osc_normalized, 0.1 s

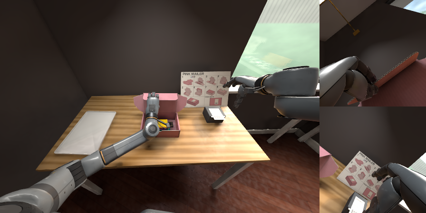R 582 -284 1140, 31 3 -95, 94 11 31, 96, tips 17 -13 122, 29 105 124, 6 107 124, -18 107 121. L 662 90 1033, 95 9 -30, -30 -3 -96, 0, tips 17 -40 123, 24 -55 124, 6 -55 124, -13 -54 121. Base. Head 6 41. Camera 132 8 1428, 75 8 -66, 11 -99 0

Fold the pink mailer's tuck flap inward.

[0.000, 0.000, 0.000, 0.000, 0.000, 0.000, -1.00, 0.000, 0.000, 0.000, 0.000, 0.000, 0.000, 0.000, 0.000, 0.000, 0.000, 0.000, 0.000, -0.013, -0.002, -0.031, 0.010, -0.057, 0.002, 1.00, 0.000, 0.000, 0.000, 0.000, 0.000, 0.000, 0.000, 0.000, 0.000, 0.000, 0.000, 0.000, 0.000, 0.000, 0.000, 0.000, 0.000]
